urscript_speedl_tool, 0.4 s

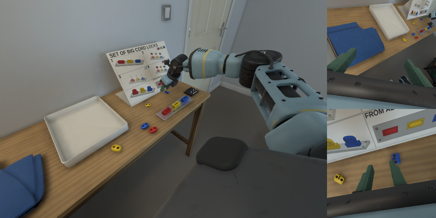R 7 388 656, -34 87 36, 73 0 68, 36. L -449 135 -97, 7 65 76, 98 -19 7, 110. Base. Head -46 40. Camera 1225, 0 64 76, 100 0 0

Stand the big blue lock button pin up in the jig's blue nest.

speedl(in_tool([0.018, 0.094, 0.046, -0.01, 0.01, 0.01]), a=5) # right
rq_move(171) # right
speedl(in_tool([0.000, 0.000, 0.000, 0.00, 0.00, 0.00]), a=5) # left
rq_move(0) # left
set_base([0.000, 0.000, 0.000])
set_head([0.00, 0.00])
